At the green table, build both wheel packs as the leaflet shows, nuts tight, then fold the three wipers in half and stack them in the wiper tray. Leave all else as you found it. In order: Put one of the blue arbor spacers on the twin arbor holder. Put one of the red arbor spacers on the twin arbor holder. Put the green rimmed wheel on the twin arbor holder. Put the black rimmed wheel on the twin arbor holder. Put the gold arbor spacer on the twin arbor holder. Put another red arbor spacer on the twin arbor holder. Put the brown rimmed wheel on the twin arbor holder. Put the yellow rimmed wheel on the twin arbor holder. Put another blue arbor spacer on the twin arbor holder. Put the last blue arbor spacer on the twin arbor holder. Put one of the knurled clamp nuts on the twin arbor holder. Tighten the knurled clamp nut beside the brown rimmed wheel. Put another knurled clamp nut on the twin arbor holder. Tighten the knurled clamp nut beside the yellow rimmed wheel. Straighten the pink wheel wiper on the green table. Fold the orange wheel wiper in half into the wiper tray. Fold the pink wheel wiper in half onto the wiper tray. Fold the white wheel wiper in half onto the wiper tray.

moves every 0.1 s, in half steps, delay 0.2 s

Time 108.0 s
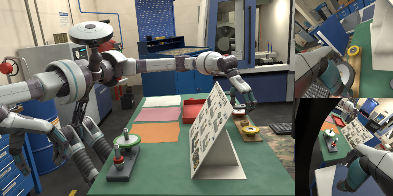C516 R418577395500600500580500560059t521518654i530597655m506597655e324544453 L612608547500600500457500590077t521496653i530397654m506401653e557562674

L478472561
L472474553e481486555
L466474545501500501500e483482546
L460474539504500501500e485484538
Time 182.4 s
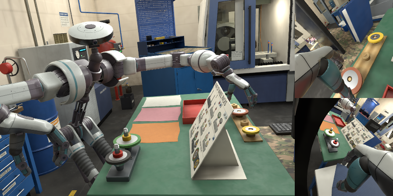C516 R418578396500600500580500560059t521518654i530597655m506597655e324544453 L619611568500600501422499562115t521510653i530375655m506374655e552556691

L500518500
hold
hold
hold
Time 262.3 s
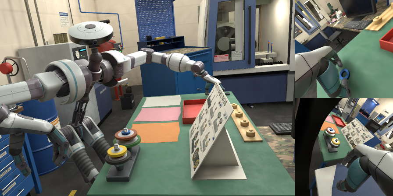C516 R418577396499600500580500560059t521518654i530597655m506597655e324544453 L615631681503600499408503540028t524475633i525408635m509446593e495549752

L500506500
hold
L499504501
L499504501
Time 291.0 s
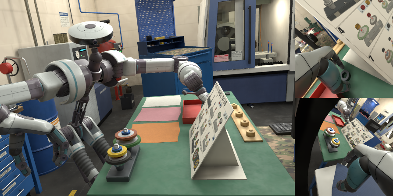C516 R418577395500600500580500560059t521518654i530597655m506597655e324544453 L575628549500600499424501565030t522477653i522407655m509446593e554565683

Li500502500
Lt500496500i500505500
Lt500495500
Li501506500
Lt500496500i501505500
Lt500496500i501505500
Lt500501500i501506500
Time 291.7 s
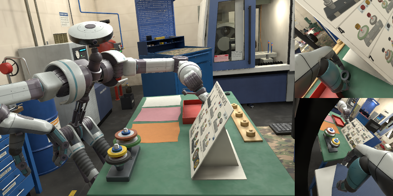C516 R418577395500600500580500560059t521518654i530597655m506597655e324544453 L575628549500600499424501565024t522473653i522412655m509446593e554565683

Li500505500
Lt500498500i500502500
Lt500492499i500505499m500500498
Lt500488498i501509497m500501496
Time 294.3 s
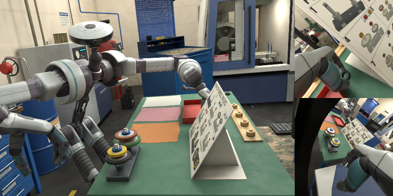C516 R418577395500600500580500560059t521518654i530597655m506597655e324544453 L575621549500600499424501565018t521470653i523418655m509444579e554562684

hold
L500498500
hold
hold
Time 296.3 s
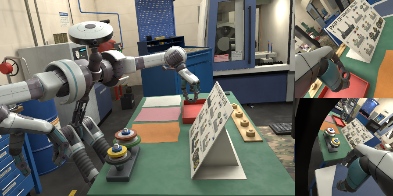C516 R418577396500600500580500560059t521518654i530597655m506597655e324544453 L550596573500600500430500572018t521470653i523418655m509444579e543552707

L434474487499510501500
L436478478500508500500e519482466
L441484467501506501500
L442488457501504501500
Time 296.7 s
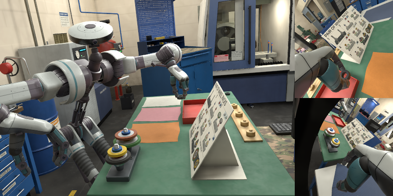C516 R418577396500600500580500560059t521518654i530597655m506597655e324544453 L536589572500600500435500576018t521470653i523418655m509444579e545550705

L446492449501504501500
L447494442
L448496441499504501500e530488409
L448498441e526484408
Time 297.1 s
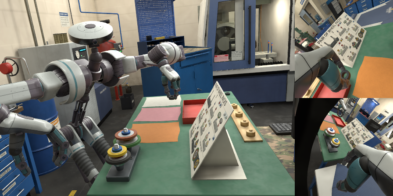C516 R418577395499600500580501560059t521518654i530597655m506597655e324544453 L524587563500600501438500578018t521470653i523418655m509444579e551547691

L448498441500504500500
L448496441
L448494441500504500500
L447496442e510486402
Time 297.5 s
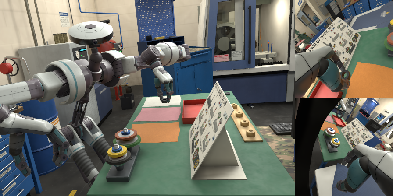C516 R418577396499600500580501560059t521518654i530597655m506597655e324544453 L513586551500600501440499580018t521470653i523418655m509444579e558544671

L447498442500504500500e506484403
L447496442e501486402
L448498441499502501500e496492403
L448496441497504500500e492490407
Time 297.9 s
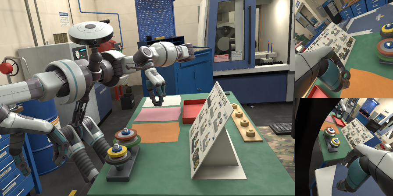C516 R418577395499600500580501560059t521518654i530597655m506597655e324544453 L503586539500600501441499581018t521470653i523418655m509444579e560542650

L448498441e487488406
L447494442499504499500
L447496442500504500500
L447496442
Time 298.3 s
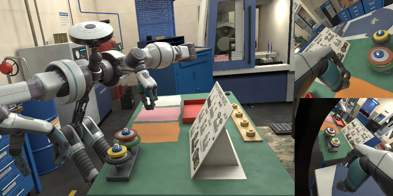C516 R418577395499600500580501560059t521518654i530597655m506597655e324544453 L492585526500600500443500582018t521470653i523418655m509444579e559539630

L448496441499502501500e475488416
L448498441499504501500
L450498442
L449498444500504500500
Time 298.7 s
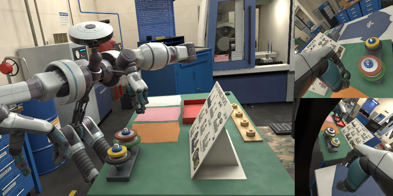C516 R418577395499600500580501560059t521518654i530597655m506597655e324544453 L481584514500600501445499583018t521470653i523418655m509444579e555537611

L452502446
L457510451499504499500e469500438
Re500500500 L467520462e476504455
L476524473e484512467
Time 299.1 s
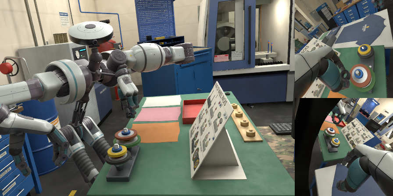C516 R418577395499600500580501560059t521518654i530597655m506597655e324544453 L471584502500600501447499585018t521470653i523418655m509444579e549537595

L485524484e490510481
L494530495
L500518500
hold
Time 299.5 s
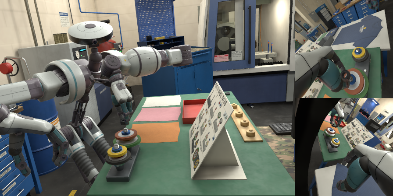C516 R418578395499600500580501560059t521518654i530597655m506597655e324544453 L465589495500600501448499585018t521470653i523418655m509444579e545538587

hold
hold
L500500500
L500504500
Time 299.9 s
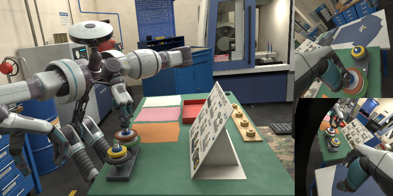C516 R418577395500600500580500560059t521518654i530597655m506597655e324543453 L465592495500600500448500585018t521470653i523418655m509444579e545540587

L501508499
L500508500
L500508500
L500506500
L500504500
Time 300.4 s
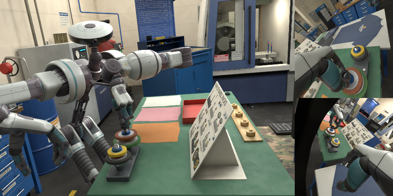C516 R418577395500600500580500560059t521518654i530597655m506597655e324543453 L465593495500600500448500585018t521470653i523418655m509444579e545541587

L500504500
L500504500
L500504500
L500504500
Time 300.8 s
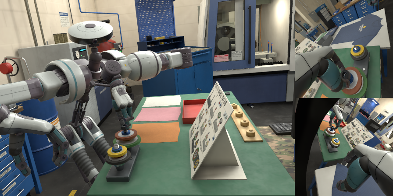C516 R418577395500600500580500560059t521518654i530597655m506597655e324543453 L465594495500600500448500585018t521470653i523418655m509444579e545541587

L500504500
L500504500
L500504500
L500504500
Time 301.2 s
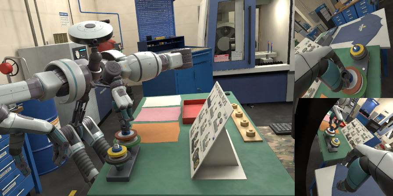C516 R418577395500600500580500560059t521518654i530597655m506597655e324543453 L465595495500600500448500585018t521470653i523418655m509444579e545542587

L500504500
L500504500
L500504500
L500504500
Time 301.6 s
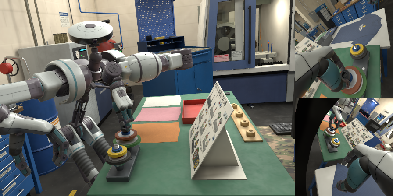C516 R418577395500600500580500560059t521518654i530597655m506597655e324543453 L465596495500600500448500585018t521470653i523418655m509444579e545543587

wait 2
Lt501492499i501507499m500500501
Lt500502500i500498500m500500502
Lt500505500i500495500m500500503
Lm500500504
hold
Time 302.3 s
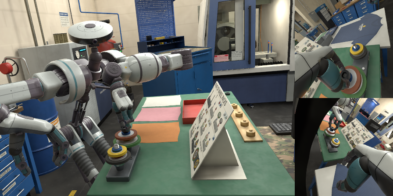C516 R418577396500600500580500560059t521518654i530597655m506597655e324543453 L465597495500600500448500585020t521471653i523417655m509444580e545543587

Lm500500503
hold
Lt500496500i500504500
Lt501490499i501510499m500500501
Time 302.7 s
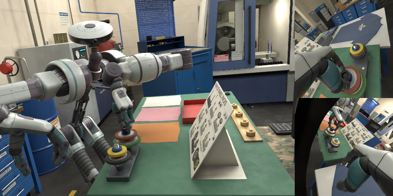C516 R418577395500600500580500560059t521518654i530597655m506597655e324543453 L465597495500600500448500585026t521475653i523413655m509444585e545543587

Lt501486498i501514498
Lt498487498i502513498m500500501
Li503512497m500500501
Lt496488498i504512497
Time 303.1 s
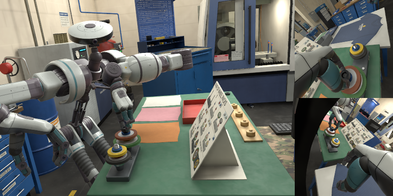C516 R418577395500600500580500560059t521518654i530597655m506597655e324543453 L465597495500600500448500585019t521470653i523418655m509444586e545543587

Lt495487498i505512497m500500501
Lt494485498i506513497
Lt494484498i506514497
Lt495483498i505515496
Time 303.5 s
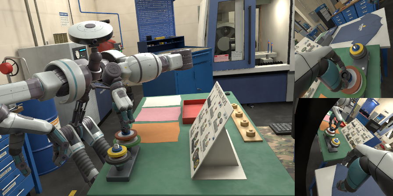C516 R418577395500600500580500560059t521518654i530597655m506597655e324543453 L465597495500600500448500585017t515470653i528419655m509445587e545543587

Lt497482499i504516497
Lt499483499i501516497
Lt496495500i504504500
Lt496499499i504500499
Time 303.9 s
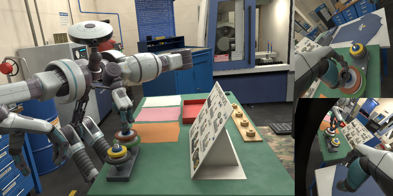C516 R418577396500600500580500560059t521518654i530597655m506597655e324543453 L465597495500600500448500585008t504464654i540425655m509445587e545543586

Lt496500499i504498499
Lt500503500i500496500
Lt508508500i493491500
Lt516511500i484490500m500500501
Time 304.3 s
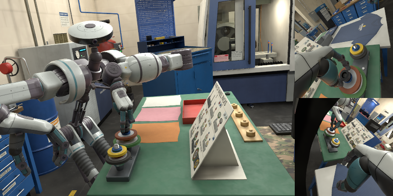C516 R418577395500600500580500560059t521518654i530597655m506597655e324543453 L465597495500600500448500585007t499462653i545425655m509445587e545543587

Lt519509500i482492500
Lt514504500i487498500
Lt507495499i494505499
Lt503488498i499512498
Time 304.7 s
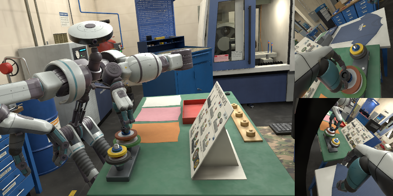C516 R418577395500600500580500560059t521518654i530597655m506597655e324543453 L465597495500600500448500585023t517473653i527414655m509445588e545543587

Lt502487498i501513498
Lt498488498i502512498
Lt497488498i504512497
Lt495487498i505512497
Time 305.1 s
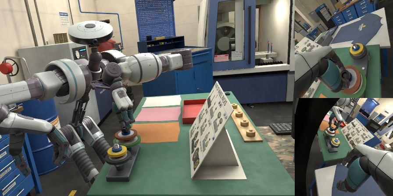C516 R418577395500600500580500560059t521518654i530597655m506597655e324543453 L465597495500600500448500585018t521470653i523418655m509445588e545543587

Lt494486498i506513497
Lt494484498i506513497
Lt495483499i506515497
Lt497483499i504515497
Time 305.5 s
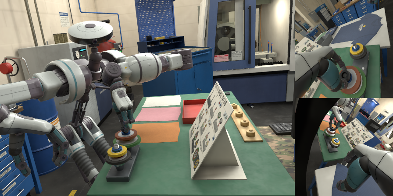C516 R418577395500600500580500560059t521518654i530597655m506597655e324543453 L465597495500600500448500585016t513469653i530420655m509445588e545543587

Lt499483499i502515497
Li499514496
Lt496498499i504502499
Lt495501500i504498500
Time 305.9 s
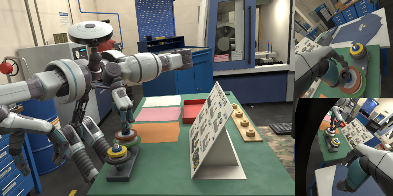C516 R418577396500600500580500560059t521518654i530597655m506597655e324543453 L465597495500600500448500585007t503462654i540426655m509445588e545543586

Lt497502500i503497500
L501502499t504507500i496493500
Lt513510500i487490500
Lt519510500i482490500
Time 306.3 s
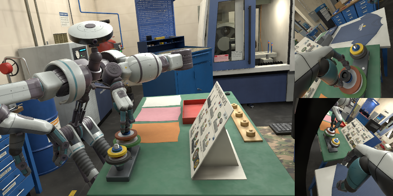C516 R418577395500600500580500560059t521518654i530597655m506597655e324543453 L465597495500600500448500585009t498464653i545424655m509445588e545543587

Lt517506500i485495500
Lt510498499i492503499
Lt504491498i497510498
Lt502487498i500513498
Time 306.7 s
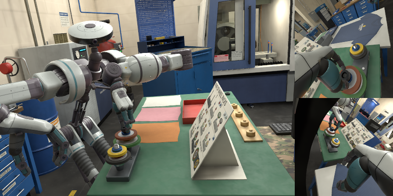C516 R418577395500600500580500560059t521518654i530597655m506597655e324543453 L465597495500600500448500585024t519473654i525414655m509445588e545543587

L500500500t499487498i501512498
Lt498487498i503511498
Lt497487498i505512497
Lt495486498i506512497
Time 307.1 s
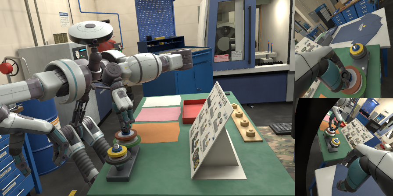C516 R418577395500600500580500560059t521518654i530597655m506597655e324543453 L465597495500600500448500585019t520471653i523419655m509445588e545543587

Lt495485498i507513497
Lt495484498i506514497
Lt496483498i504515497
Lt498483499i502515497
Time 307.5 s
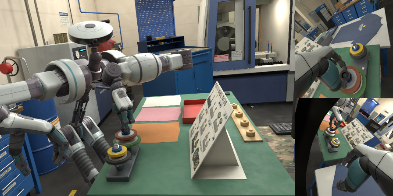C516 R418577395500600500580500560059t521518654i530597655m506597655e324543453 L465597495500600500448500585015t511468653i533421655m509445588e545543587

Lt500483499i500514497
Lt496496500i504503500
Lt496499500i505499500
Lt496501500i504498500
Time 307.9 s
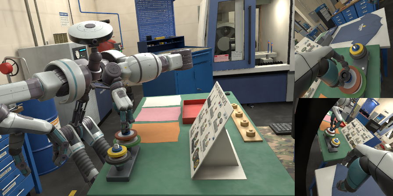C516 R418577396500600500580500560059t521518654i530597655m506597655e324543453 L465597495500600500448500585006t502462653i541427655m509445588e545543586

Lt501505500i499494500
Lt510509500i491490500
Lt517511500i483490500
Lt518509499i482493499
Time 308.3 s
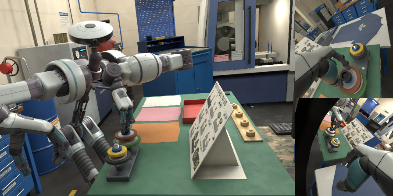C516 R418577395500600500580500560059t521518654i530597655m506597655e324543453 L465597495500600500448500585011t500465654i543423655m509445588e545543587

Lt512502499i488500499
Lt507493499i496507499
Lt503487498i500512498
Lt499487498i501513498
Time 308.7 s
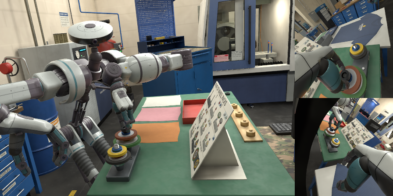C516 R418577395500600500580500560059t521518654i530597655m506597655e324543453 L465597495500600500448500585023t520473653i524416654m509445588e545543587

Li502512498
Lt497487498i504512498
Lt496486498i505512497
Lt495485498i506513497
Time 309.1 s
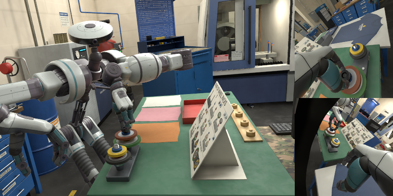C516 R418577395500600500580500560059t521518654i530597655m506597655e324543453 L465597495500600500448500585019t519471653i524419655m509445588e545543587

Lt495484498i506514497
Lt496483499i506515497
Lt497482499i504515497
Lt500483499i502515497
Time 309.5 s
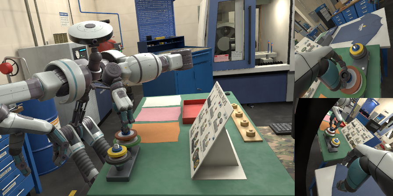C516 R418577395500600500580500560059t521518654i530597655m506597655e324543453 L465597495500600500448500585014t509468653i534421655m509445588e545543587

Lt496495500i504504500
Lt496499500i504500500
Lt496501500i504498500
Lt499503499i501496499
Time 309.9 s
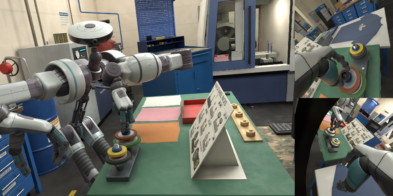C516 R418577396500600500580500560059t521518654i530597655m506597655e324543453 L465597495500600500448500585006t501462654i542427655m509445588e545543586

Lt506507500i494492500
Lt515511500i486489500
Lt519510500i482491500
Lt515505499i486497499
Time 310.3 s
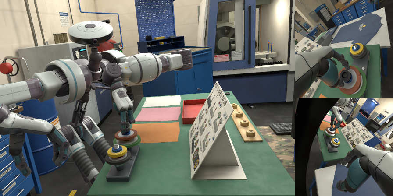C516 R418577395500600500580500560059t521518654i530597655m506597655e324543453 L465597495500600500448500585013t503466654i540420655m509445588e545543587

Lt509497499i493504499
Lt504490498i498511498
Lt502486498i500513498
Lt499487498i502512498
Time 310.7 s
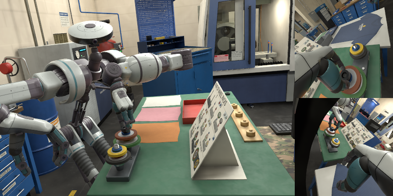C516 R418577395500600500580500560059t521518654i530597655m506597655e324543453 L465597495500600500448500585021t521472653i524417654m509445588e545543587

Lt497487498i503512498
Lt496486498i505512497
Lt495485498i506513497
Lt495484498i507514497
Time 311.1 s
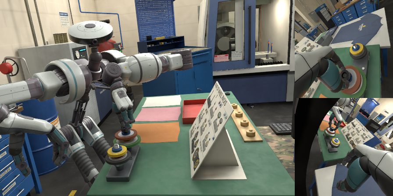C516 R418577395500600500580500560059t521518654i530597655m506597655e324543453 L465597495500600500448500585019t518471653i525418655m509445588e545543587

Lt496483498i506515497
Lt497483499i504515497
Lt499483499i502515497
Lt501484499i500514497
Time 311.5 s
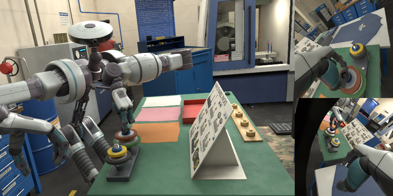C516 R418577395500600500580500560059t521518654i530597655m506597655e324543453 L465597495500600500448500585012t507466653i536423655m509445588e545543587

Lt496497500i503502500
Lt495500500i504498500
Lt497502500i503497500
Lt503506500i498493500
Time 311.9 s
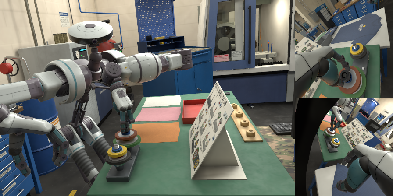C516 R418577396500600500580500560059t521518654i530597655m506597655e324543453 L465597495500600500448500585006t500462653i543427655m509445588e545543586

Lt512510500i490490500
Lt518511500i482490500
Lt517508499i483494499
Lt511500499i490501499
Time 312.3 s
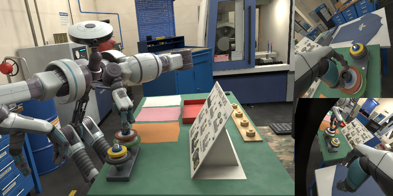C516 R418577395500600500580500560059t521518654i530597655m506597655e324543453 L465597495500600500448500585017t507469654i537418655m509445588e545543587

Lt505492499i497508499
Lt502487498i500513498
Lt499487498i501513498
Li502512498
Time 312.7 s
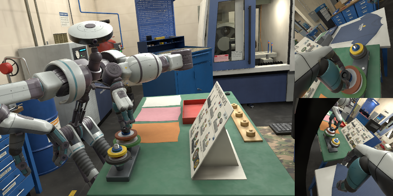C516 R418577395500600500580500560059t521518654i530597655m506597655e324543453 L465597495500600500448500585020t520472653i524417655m509445588e545543587

Lt497487498i504512497
Lt496486498i506513497
Lt495484498i507513497
Lt495483498i507514497
Lt496482498i505515496
